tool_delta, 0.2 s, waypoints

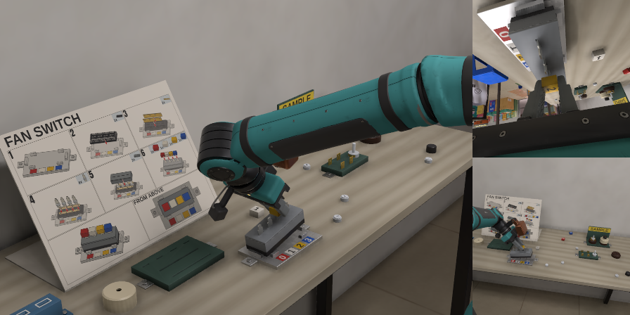R 62 632 1221, 43 75 51, -76 -1 65, 21. Camera 715, -1 39 92, 100 3 0

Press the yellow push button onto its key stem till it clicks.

R502500498500502500479
